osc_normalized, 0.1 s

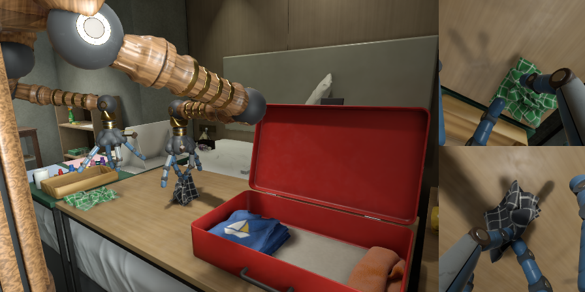R 589 91 108, 0 0 -100, -9 100 0, 0, tips 0 -10 179, 116 0 177, 1 10 179, -116 0 177. L 444 384 138, 0 0 -100, -18 -98 0, 40, tips 0 30 179, 140 0 163, 0 -30 178, -146 0 157. Base. Camera -184 -768 502, 75 63 -23, 64 -77 -4

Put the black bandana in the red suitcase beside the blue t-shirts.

[-0.005, -0.007, 0.054, 0.000, 0.000, 0.000, 0.99, 0.000, 0.000, 0.000, 0.000, 0.000, 0.000, 0.000, 0.000, 0.000, 0.000, 0.000, 0.000, 0.000, 0.000, 0.000, 0.000, 0.000, 0.000, 0.59, 0.000, 0.000, 0.000, 0.000, 0.000, 0.000, 0.000, 0.000, 0.000, 0.000, 0.000, 0.000, 0.000, 0.000, 0.000]
